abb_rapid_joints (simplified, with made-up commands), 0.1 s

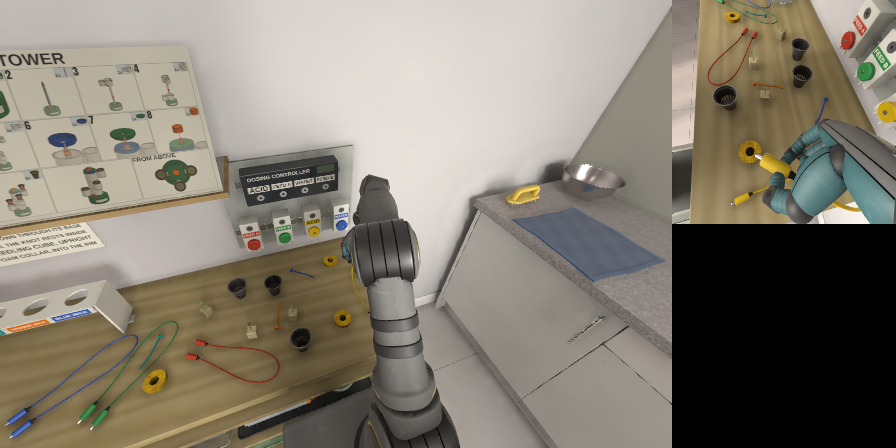R joints 2 34 -23 81 26 84 -65, 443 -92 202, -60 -10 -79, 58 63 -52, 3, tips 16 27 90, 15 48 92, 5 38 52. Torso joints 582. Base. Head -20 40. Camera 20 129 745, 72 -26 -64, -34 -94 0
MoveAbsJ [2.3,33.6,-23.4,80.6,25.7,83.9,-64.9], v10, fine, tool0;
g_MoveTo 3.1;
Set_thumb [15.5,27.3,90.0];
Set_index [15.3,48.3,91.6];
Set_middle [5.3,37.7,52.0];
Set_torso [582.5];
Set_base [0.0,0.0,0.0];
Set_head [-20.0,40.0];

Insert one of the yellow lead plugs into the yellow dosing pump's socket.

MoveAbsJ [-2.1,33.4,-28.3,80.0,26.5,83.2,-46.2], v200, fine, tool0;
g_MoveTo 0.0;
Set_thumb [16.3,35.2,86.7];
Set_index [16.9,40.2,86.6];
Set_middle [5.3,37.7,51.9];
Set_base [0.0,-0.1,0.0];
